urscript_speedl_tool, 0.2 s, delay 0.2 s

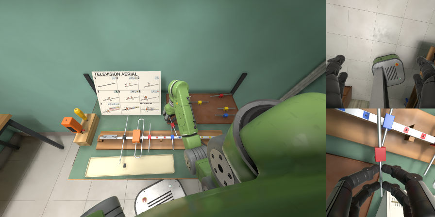R 45 673 396, -10 99 -2, -95 -10 -31, 1, tips 19 -8 146, 18 9 146, -18 9 146, -18 -8 146. L -484 636 -311, 0 100 0, -15 0 99, 126, tips 18 74 147, 18 -74 147, -18 -74 147, -18 74 147. Base. Head -25 55. Camera 770, 0 82 57, 100 0 0

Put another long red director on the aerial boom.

speedl(in_tool([0.082, 0.137, 0.049, -0.04, -0.06, 0.53]), a=5) # right
rq_move(255) # right
set_thumb([0.000, 0.000, 0.000]) # right
set_index([0.000, 0.000, 0.000]) # right
set_middle([0.000, 0.000, 0.000]) # right
set_ring([0.000, 0.000, 0.000]) # right
speedl(in_tool([0.001, -0.002, 0.001, 0.00, 0.00, 0.00]), a=5) # left
rq_move(0) # left
set_thumb([0.000, 0.000, 0.000]) # left
set_index([0.000, 0.000, 0.000]) # left
set_middle([0.000, 0.000, 0.000]) # left
set_ring([0.000, 0.000, 0.000]) # left
set_base([0.000, 0.000, 0.00])
set_head([0.00, 0.00])
